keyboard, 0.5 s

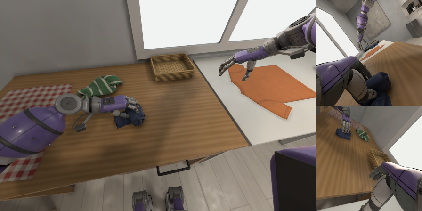R 360 327 417, 0 100 0, -91 0 42, 90, tips 15 -6 124, 21 100 125, 4 99 125, -12 100 121. L -121 414 258, 41 90 15, -84 43 -32, 32, tips 15 -24 125, 21 -71 127, 3 -71 126, -14 -73 124. Base. Head -6 54. Camera 1260, 0 81 59, 100 0 0

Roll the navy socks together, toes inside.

L> a23 r2 s8 k2 j6 z24 thumb 0 -1 0 middle 0 -1 0 ring 2 0 -1
